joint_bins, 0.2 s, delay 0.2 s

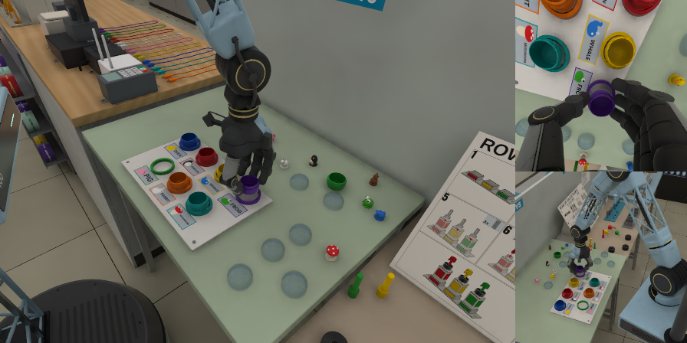R joints 12 34 5 122 -5 23 -35, 604 -75 60, 2 1 -100, 86 52 3, 40, tips 0 -32 176, 30 26 177, 0 32 178, -30 28 177. Torso joints 530. Base. Camera 381 -567 548, 35 67 -65, 90 -44 2

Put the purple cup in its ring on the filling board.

128 131 128 128 128 126 128 42 128 128 128 128 128 128 128 128 128 128 128 128 128 128 128 128
